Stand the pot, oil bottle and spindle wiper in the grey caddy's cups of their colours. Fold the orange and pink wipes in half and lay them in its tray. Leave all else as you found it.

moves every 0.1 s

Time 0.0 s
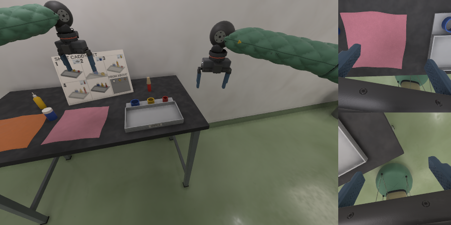C539 R549577391500600500600500497110e655539324 L393563406500600500600500497110e327525299

R501499499 L501498499
R496500503 L495502497
R487501511501499500493 L487508495500500500493
R476503520503497500500 L475516492
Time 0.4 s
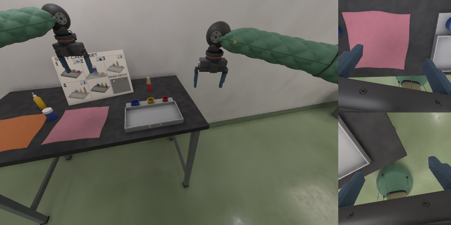C539 R544577394500600501600500498108e652539327 L389565405500600500600500497103e325526298

R467505528503497500489 L466522490500500500495
R462507533503497501500 L460526488
R460507535504496501495 L459527488500500500495e488513481
R461507534504496501500 L459527488
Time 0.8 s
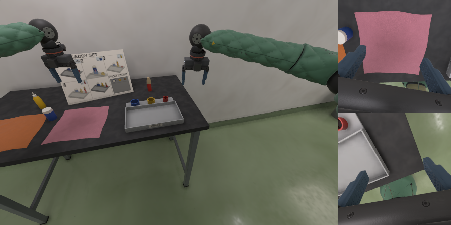C539 R528581408499600505600500504094e639540338 L372578401500600499600500497093e319533287

R461506534504496501495e455503529 L459526487501500501496
R461506535504497500500e454503527 L459526487
R461506535505497500496e452504526 L459526487500500500495
R461507535505496501500e453504523 L458527488
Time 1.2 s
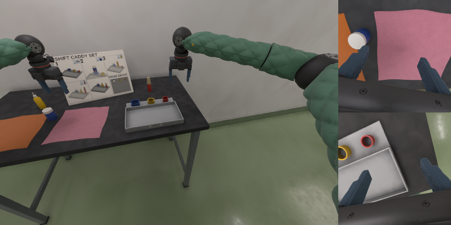C539 R511584424499599510600500509085e621541349 L354590396500600500600500497084e314540276

R461507535505496501495e451506522 L458527488500499500496
R461506535504496501500e448507521 L461526488
R461506535504496501495 L464523489
R461506534504497501500 L471518491
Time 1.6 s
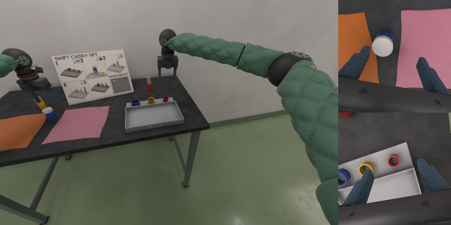C539 R494588439497599514599501515075e602542357 L338601391500600500600500498080e311545267

R460506535505497501496 L479512493
R460505536505496500500 L489506495
R461505535505496500496 L496500498500500501497
R462505533504496501500 L501498499
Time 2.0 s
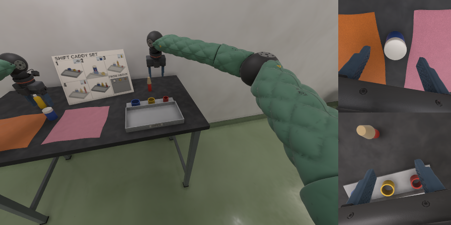C539 R477591454496598520598500520067e580543362 L333605390500600500600500498080e310547264

R464505531504497501500
R471504526504498501500
R480502517503498500500
R490500510
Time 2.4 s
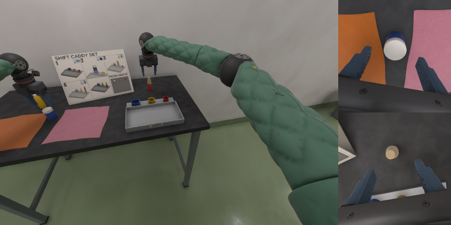C539 R465593464495597522597500523067e562545363 L334605390500600500600500498077e311547264

R498499503502499500497
R502498500501500501497
hold
hold
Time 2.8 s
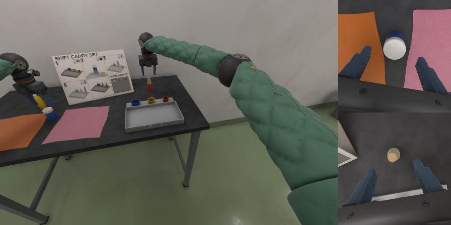C539 R465593465494597523597500524064e560545363 L334604390500600500600500498077e310547264

hold
L500498499
hold
hold
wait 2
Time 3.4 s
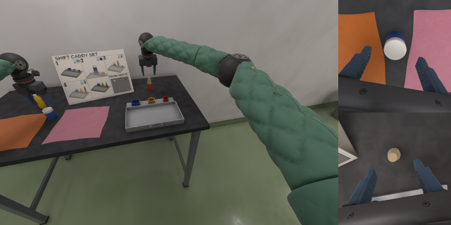C539 R465593465494597523597500523064e560545363 L334604390500600500600500498077e310547264

hold
R502497497 L502496498
hold
R502497498
hold
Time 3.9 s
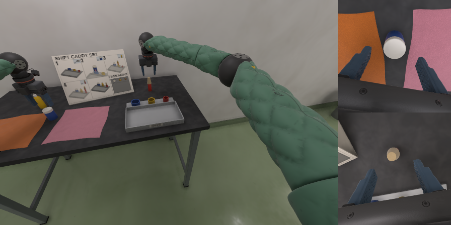C539 R465593464494597523597500523064e561545363 L334604390500600500600500498077e310547264

hold
R500508500 L501507499
R499520502501500500495 L501517499501500500495
R498532505 L501523499
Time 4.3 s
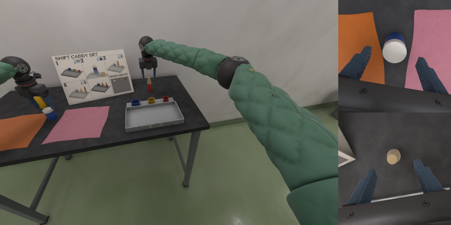C539 R464599466494597524597500524059e560547363 L334609390500600500600500498073e310547264

R497537507 L501523499
R498535507500500500495 L501519499500500499495
R499529506 L501514499
R500520504500500500495 L501505499500500500495
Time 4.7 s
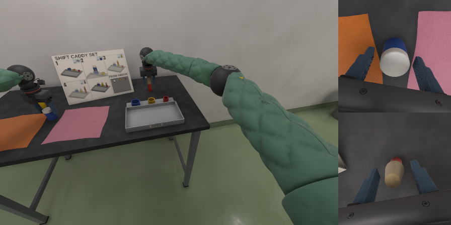C539 R463614469494597523597500524048e555555363 L334617390501600500600499498062e310549264

R501514501
R501506500501500500495 L501497498501500500495
L501498498
L501498499500500500495
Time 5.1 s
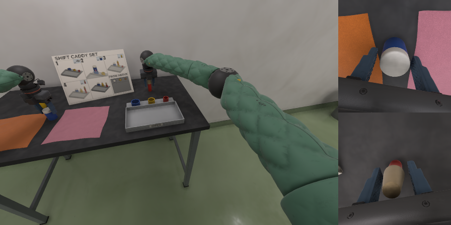C539 R463617470495597524597500524044e554557363 L334617390501600501600499498052e310549264

R501498499500500500495
L501498499500500500495
R501498498500500500495
L501498499500500500495
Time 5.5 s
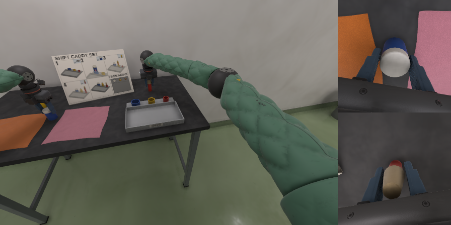C539 R463617470495597524597499524034e553557363 L334617390501600501600499498043e310549264

R501498498500500500495
L501498499500500501495
R501498499500500500495
hold
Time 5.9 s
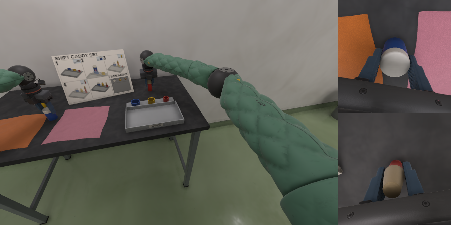C539 R463617470495597524597499523029e553557363 L334617390500600500600500498043e310549265

hold
hold
R501486498 L501486499
R502473498 L502474499e503493509
R508459495 L507461500e503491510
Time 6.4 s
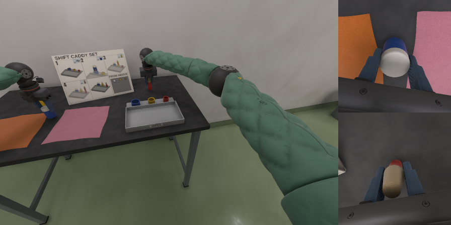C539 R463612469495597524597499524029e554554362 L334613390500600500600500498043e311548264

R516454492500500501500 L515453502e504490513
R530461488 L529461505e507488522
R543473484 L542472509e509488528
R551487482 L549485512e511488532
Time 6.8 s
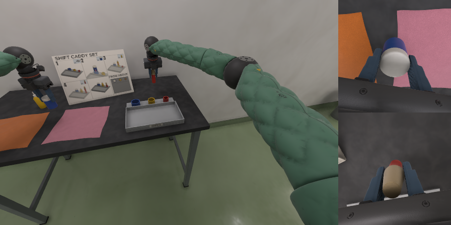C539 R475597465494597524597500524029e570547363 L345598393500600501600500498043e312544269

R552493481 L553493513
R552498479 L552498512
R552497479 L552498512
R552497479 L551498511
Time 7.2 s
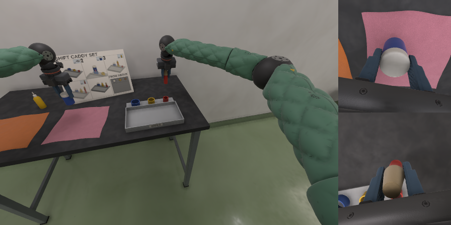C539 R496595457494597524597500524029e594546359 L366597398500600500600500498043e316540281

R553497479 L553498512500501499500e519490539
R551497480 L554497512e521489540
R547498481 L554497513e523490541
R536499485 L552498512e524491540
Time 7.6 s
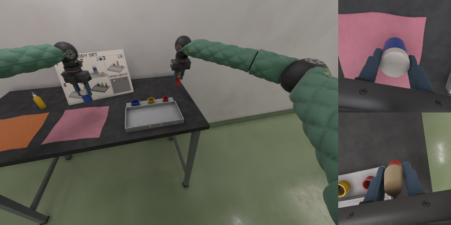C539 R516594449494597524597500524027e615546352 L388596404500600500600500497043e322536295

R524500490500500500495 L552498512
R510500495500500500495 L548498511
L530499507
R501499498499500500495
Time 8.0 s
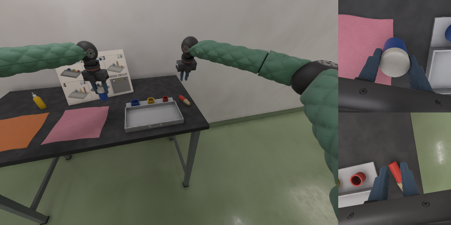C539 R522595447494597524597500524020e620546349 L406597409500600500600500497043e330533307

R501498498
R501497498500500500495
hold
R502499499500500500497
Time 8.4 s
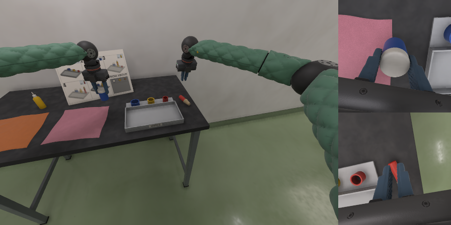C539 R522594447494597524597500524010e621546349 L407596409501600500600499497043e330533307

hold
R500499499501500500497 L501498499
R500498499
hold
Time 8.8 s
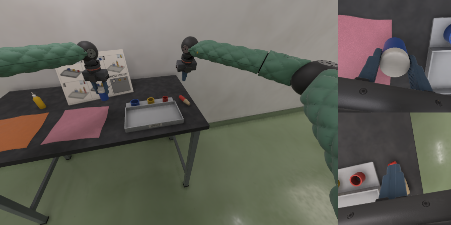C539 R522594447494597524597500524000e621546349 L407597409501600500600499497043e330533307

R501499498500500500511 L502498499
R502504494502498501500 L510498501
R503510488504494502532 L521498504
R506518482507491503500 L536497508
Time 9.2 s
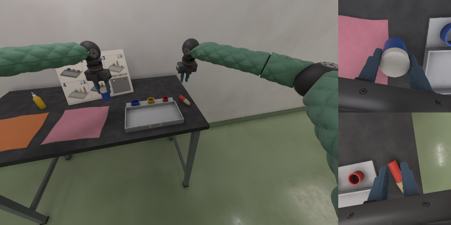C539 R523597445492596526596500527031e624548348 L411597410501600500600499497043e333533310

R507523477510488504519 L546498511e530495536
R506525474510488504500 L551499512e534494538
R505523475510488504507 L551499512e536497538
R503519480508490503500 L549502511e537499537
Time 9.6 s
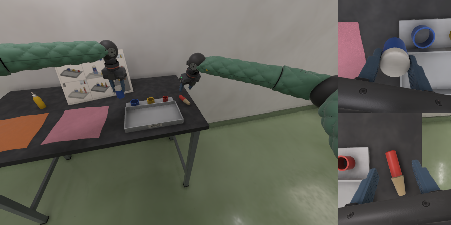C539 R524607435482591538590500543058e637555339 L430597415500600500600500497043e343530323

R502512486505493502500 L546506510
R501506492502496502500 L532510508
R501501496 L517512504
L507508500500499500500
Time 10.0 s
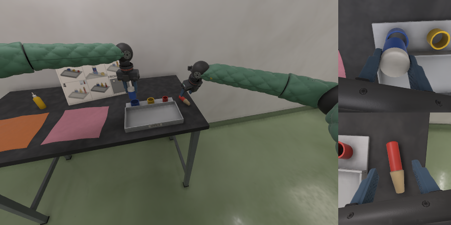C539 R525612431476588540587500550058e642559336 L444601419500600500600500497043e352531332

L502502499
hold
hold
hold
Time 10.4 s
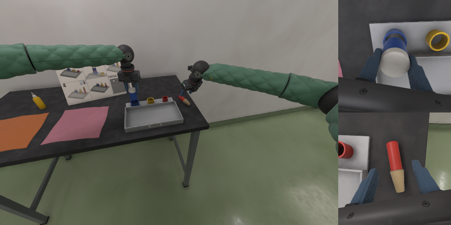C539 R525611431476588540587500550058e642559336 L445602419500600500600500498043e353531332

L501498499
R500499499
R500499500
hold
R500499499
hold
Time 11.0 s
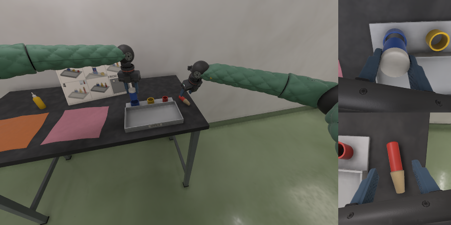C539 R525611431476588540587500550058e642559336 L445602419500600500600500498043e353531332

hold
R499509502501501500495 L501503499
R497519505501502499500 L501507498
R496525507 L501510499
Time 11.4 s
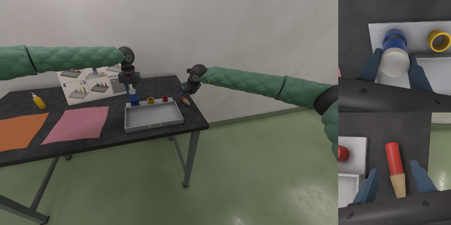C539 R524617433478588541588499548053e640561337 L445605419500600500600500498043e353532333

R496523506500501500495 L500508499
R497520504 L501508499
R499514503501501500495 L501508498
R500507501 L501510498
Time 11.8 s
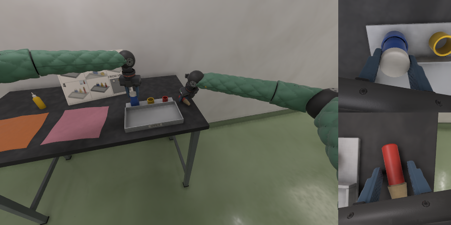C539 R523625435478588542588499547043e638565338 L445609419500600500600500498043e353534333

R500501499500500500495 L501512499e507507507
L501512499e507507507
R501498499500500500495 L501511499501500501523e507507507
L500506499
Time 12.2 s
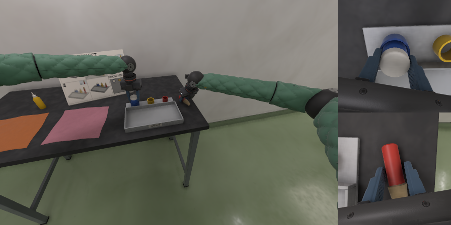C539 R523626435478588542588499547033e637566339 L445615419499600500600501498043e354536334

R501498499500500500495 L501501499500500500500
hold
R500498499500500500495
R500499499 L500498499
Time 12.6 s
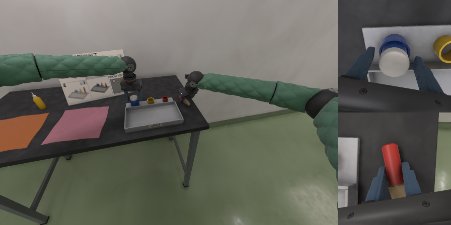C539 R523626435478588542588499547025e637566339 L445616419500600500600500498066e354536334

R500499499500500500495
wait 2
R501488499 L501486499
R501476499 L500473498
R500469498499501501500 L493461496e499489497
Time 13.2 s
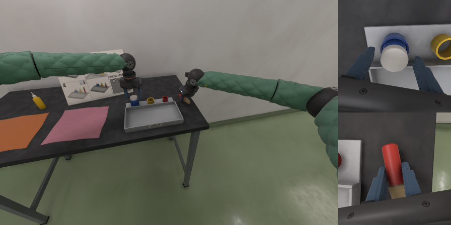C539 R523621435479588542588499547024e637563338 L445610419500600500600500498066e353535333

R500472498497503502500 L483458493e493486491
R500480499494506504500 L468469488e483493483
R499488499490510506500 L454483485e474502476
R497496499488512506500 L448494483e472507473
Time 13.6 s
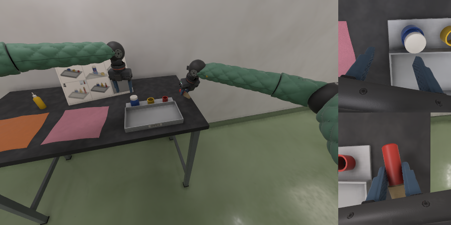C539 R522613435477591535592508539024e636560340 L432598415500600501600500498066e344530324

R497497500488512507500 L448496482e472507471
R498498499487512507500 L448497482e473508470
R499496499487513507500 L448495482e475508470
R499496498487513507500 L448495481e477508470
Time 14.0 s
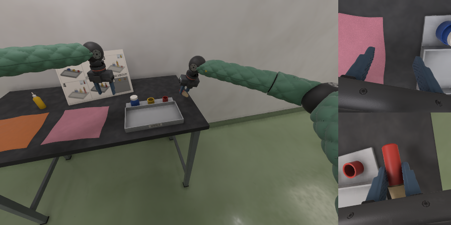C539 R521612435473594522596523518024e634562342 L410597408500600500600500498066e331533308

R498496499488512507500 L449495481e479510471
R498496499488512507500 L449495482e481508471
R498497499488512507500 L447496482
R498496500488512507500 L448496482
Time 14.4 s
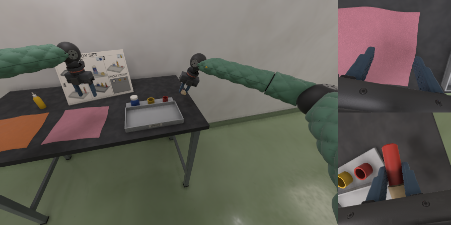C539 R520611435467594511594534495024e632564343 L387596400500600500600500498066e320537292

R498496500487512507500 L449496482
R498497499487513507500 L448495482
R498496499488513507500 L449495482e489506474
R498495499488512507500 L448495482
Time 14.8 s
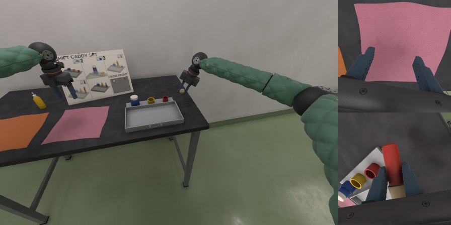C539 R519610436459591500587540471024e630566344 L365595393500600500600500498066e313541276

R498496500487512507500 L447495483
R497496500488512507500 L447496488
R497496501488513508500 L446496494
R497495500488513508500e492508504 L447495501
